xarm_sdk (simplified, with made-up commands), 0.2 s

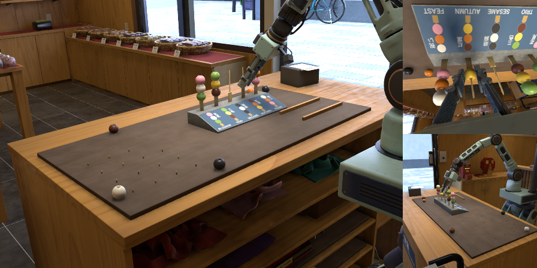R 668 -136 113, 56 15 -81, -30 95 -3, 26. Base. Camera -357 881 468, 73 -58 -35, -63 -77 -5
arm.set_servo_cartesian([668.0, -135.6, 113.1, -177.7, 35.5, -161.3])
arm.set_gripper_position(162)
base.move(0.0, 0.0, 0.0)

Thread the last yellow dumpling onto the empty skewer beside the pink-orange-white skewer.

arm.set_servo_cartesian([668.0, -135.6, 109.1, -177.7, 35.5, -161.3])
arm.set_gripper_position(127)
base.move(0.0, 0.2, 0.0)
